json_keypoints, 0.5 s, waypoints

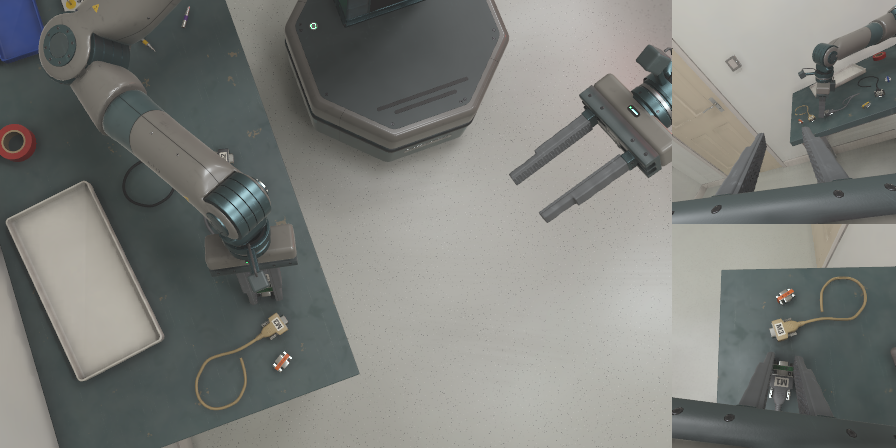R 573 -501 20, 39 -8 -92, -20 -98 0, 30. L 592 -110 278, 26 -91 -31, -92 -14 -38, 56. Camera 667 -414 1161, -14 5 -99, 34 94 0
{"right": {"points": [526.0, -491.6, 129.9, 578.4, -476.9, 20.0, 568.2, -525.8, 20.0]}, "left": {"points": [559.9, -0.6, 315.6, 556.8, -115.3, 263.9, 626.4, -104.9, 292.5]}}

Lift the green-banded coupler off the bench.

{"right": {"points": [526.5, -485.0, 221.5, 583.2, -487.8, 115.3, 574.8, -506.1, 113.2]}, "left": {"points": [560.1, -71.4, 300.3, 563.2, -181.7, 239.8, 630.4, -172.5, 274.0]}}
